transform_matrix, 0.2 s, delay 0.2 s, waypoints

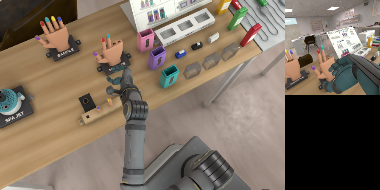R 530 12 195, 77 24 -60, 30 -96 0, 27, tips 13 20 104, 18 59 105, 3 59 106. Base. Camera 177 239 1061, 24 -27 -93, -69 -73 3
matrix: 0.572 0.296 0.765 0.530 0.175 -0.955 0.239 0.012 0.801 -0.003 -0.598 0.195; gripper: 0.027; thumb: 0.013 0.020 0.104; index: 0.018 0.059 0.105; middle: 0.003 0.059 0.106
base: 0.000 0.000 0.000

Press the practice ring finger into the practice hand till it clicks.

matrix: 0.581 -0.051 0.812 0.501 -0.030 -0.999 -0.041 0.053 0.813 -0.001 -0.582 0.155; thumb: 0.013 0.019 0.104
base: 0.000 0.000 -0.001
